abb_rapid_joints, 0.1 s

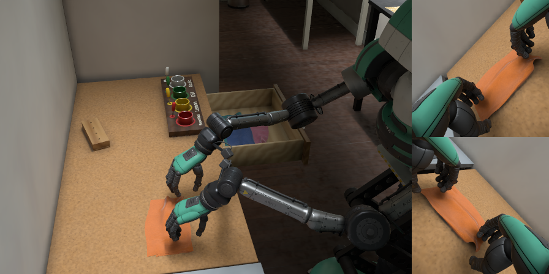R joints 59 13 -39 70 26 -68 17, 681 -75 848, 4 0 -100, 97 25 4, 39, tips 15 20 124, 21 74 126, 4 74 126, -12 74 121, -27 76 109. L joints 60 12 -35 67 27 -68 13, 692 95 849, 3 -1 -100, -97 24 -3, 39, tips 15 -20 124, 21 -74 125, 4 -74 125, -13 -75 121, -27 -76 110. Torso joints 221. Base. Camera 749 1000 1763, -10 -82 -56, -99 13 -1
T_ROB_R: MoveAbsJ [59.3,12.6,-38.6,69.9,26.4,-68.3,17.1], vmax, fine, tool0;
T_ROB_R: g_MoveTo 39.2;
T_ROB_R: Set_thumb [14.7,20.0,124.5];
T_ROB_R: Set_index [20.7,74.1,125.7];
T_ROB_R: Set_middle [4.1,74.3,125.7];
T_ROB_R: Set_ring [-12.1,74.2,121.4];
T_ROB_R: Set_little [-27.1,76.3,109.5];
T_ROB_L: MoveAbsJ [59.6,12.0,-34.7,66.7,26.6,-68.0,12.8], vmax, fine, tool0;
T_ROB_L: g_MoveTo 39.0;
T_ROB_L: Set_thumb [15.0,-20.0,124.2];
T_ROB_L: Set_index [21.0,-74.1,125.3];
T_ROB_L: Set_middle [4.1,-74.0,125.2];
T_ROB_L: Set_ring [-12.5,-74.8,121.4];
T_ROB_L: Set_little [-27.4,-76.1,109.6];
Set_torso [221.4];
Set_base [0.0,0.0,0.0];

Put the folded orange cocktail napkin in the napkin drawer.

T_ROB_R: MoveAbsJ [59.3,12.5,-38.6,69.6,26.3,-68.1,17.1], vmax, fine, tool0;
T_ROB_R: g_MoveTo 39.4;
T_ROB_R: Set_thumb [14.9,19.8,124.5];
T_ROB_R: Set_little [-27.2,76.5,109.5];
T_ROB_L: MoveAbsJ [59.5,12.1,-34.7,66.8,26.6,-67.9,12.9], vmax, fine, tool0;
T_ROB_L: g_MoveTo 39.2;
T_ROB_L: Set_thumb [15.1,-19.8,124.3];
T_ROB_L: Set_ring [-12.5,-74.2,121.3];
T_ROB_L: Set_little [-27.3,-76.2,109.6];
